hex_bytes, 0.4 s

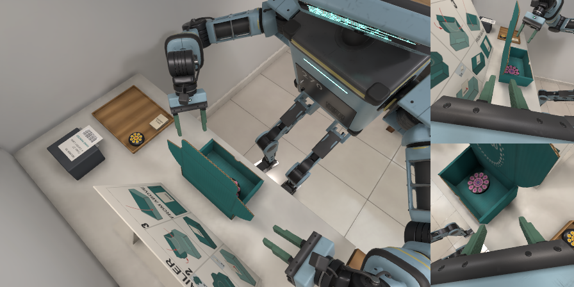R -36 698 451, 14 85 -50, -96 0 -27, 70. L 173 629 111, -63 50 60, 69 -1 73, 30. Base. Camera 811, 5 87 50, 100 -6 0

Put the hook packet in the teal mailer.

4ECA166EE99A7F14FA5C9800800800800800800BAE800800800
